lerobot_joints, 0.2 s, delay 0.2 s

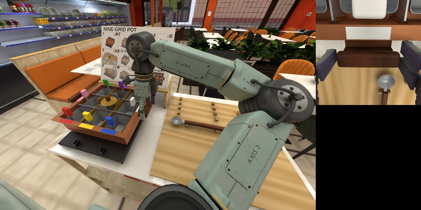R joints 33 113 -63 116 -57 102 -5, 534 198 1028, 0 1 -100, 99 12 0, 93. Torso joints 605. Base. Camera 235 31 1343, 71 27 -65, 36 -93 0
{"j1.pos": 33.2, "j2.pos": 113.0, "j3.pos": -62.8, "j4.pos": 115.6, "j5.pos": -56.7, "j6.pos": 101.8, "j7.pos": -5.1, "grip.pos": 78, "t1.pos": 605.0, "forward.pos": 0.0, "left.pos": 0.0, "turn_left.pos": 0.0}

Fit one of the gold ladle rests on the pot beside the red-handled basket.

{"j1.pos": 34.7, "j2.pos": 115.4, "j3.pos": -60.1, "j4.pos": 112.0, "j5.pos": -54.1, "j6.pos": 105.0, "j7.pos": -4.8, "grip.pos": 45, "t1.pos": 605.0, "forward.pos": 0.0, "left.pos": 0.0, "turn_left.pos": 0.0}
